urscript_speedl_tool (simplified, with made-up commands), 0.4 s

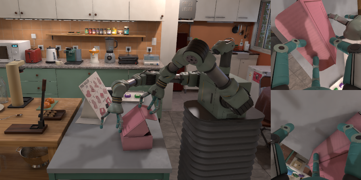R -119 626 1189, -13 95 -28, 97 18 15, 118, tips 0 -67 147, 58 33 147, -58 34 147. L 80 503 1194, -45 89 -7, -88 -45 -14, 62, tips 0 47 147, 31 -18 145, -30 -17 144. Base. Camera 693, 1 31 95, 100 -2 0

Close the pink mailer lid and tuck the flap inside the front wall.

right: speedl(in_tool([0.000, 0.000, 0.000, 0.00, 0.00, 0.00]), a=5)
right: rq_move(42)
right: set_thumb([0.000, 0.000, 0.000])
right: set_index([-0.001, 0.003, 0.001])
right: set_middle([0.000, 0.000, 0.000])
left: speedl(in_tool([0.001, -0.008, 0.073, 0.00, 0.00, 0.00]), a=5)
left: rq_move(63)
left: set_thumb([0.000, 0.063, 0.005])
left: set_index([0.111, -0.065, 0.020])
left: set_middle([-0.105, -0.061, 0.022])
set_base([0.000, 0.000, 0.000])
